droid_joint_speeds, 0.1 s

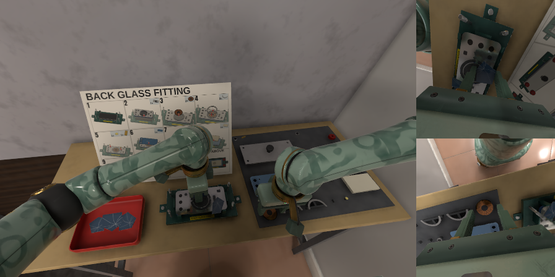R joints 94 52 -119 136 88 -83 113, 311 -205 43, 0 0 -100, 1 100 0, 50. L joints 58 10 -71 98 102 -131 39, 391 -6 40, -6 0 -100, 100 7 -6, 41. Torso joints 313. Base. Head -7 49. Camera 153 -9 546, 66 -8 -75, -12 -99 0

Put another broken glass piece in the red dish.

[0.00, -0.01, 0.00, 0.00, 0.00, 0.00, 0.01, 0.55, 0.40, 0.16, -0.11, 0.35, 0.61, -0.16, 0.44, 0.65, 0.001, 0.000, 0.000, 0.00, 0.00, 0.00]
